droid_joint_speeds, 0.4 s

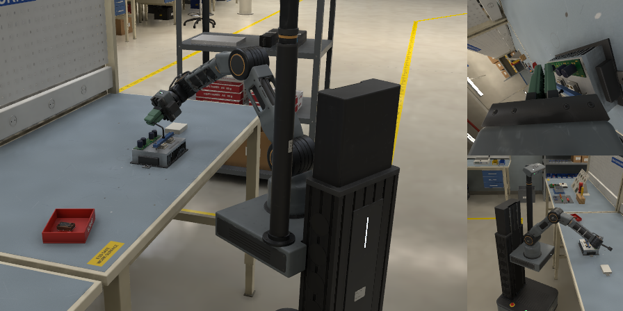R joints 0 33 86 -118 -79 -22, 562 163 102, -5 86 -50, -6 -50 -86, 4. Torso joints 400. Base. Camera -1056 1195 700, 71 -61 -35, -65 -76 1

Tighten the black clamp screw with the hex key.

[0.07, -0.23, 0.38, 0.19, 0.35, 0.00, 1.00, 0.000, 0.000, 0.000, 0.000]
